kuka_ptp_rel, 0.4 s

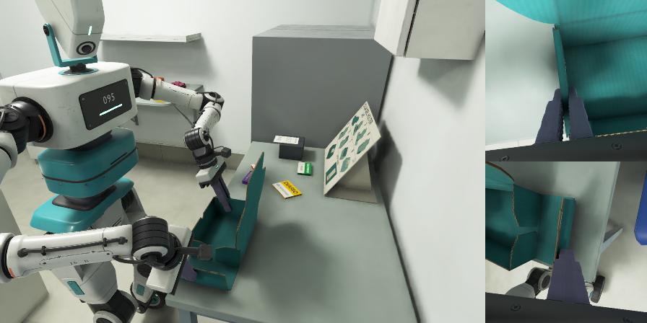R joints 59 59 -68 93 99 -72 27, 470 -236 62, 0 47 -88, 0 -88 -47, 0. L joints 69 29 -89 112 47 -85 83, 469 82 44, 39 0 -92, -1 -100 0, 9. Torso joints 376. Base. Camera 727 -694 650, -23 85 -47, 97 26 0

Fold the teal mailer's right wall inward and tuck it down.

R: PTP_REL {A1 2.87, A2 -7.08, A3 -6.29, A4 1.70, A5 -15.30, A6 -3.86, A7 12.81}
L: PTP_REL {A1 -0.03, A2 0.02, A3 0.00, A4 -0.10, A5 0.02, A6 0.10, A7 -0.09}
L: GRIP(4.4)
